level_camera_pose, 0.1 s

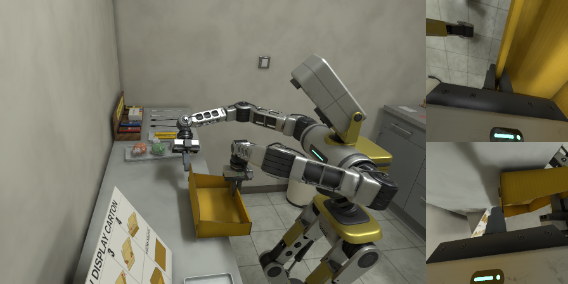R -76 624 1029, 12 67 -73, 95 13 28, 0. L 128 703 985, -1 100 1, -99 0 -17, 9. Base. Camera 733, 2 44 90, 100 -5 0
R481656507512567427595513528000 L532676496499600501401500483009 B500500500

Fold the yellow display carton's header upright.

R478655511513567427595513529000 L532676496502600500401502483006
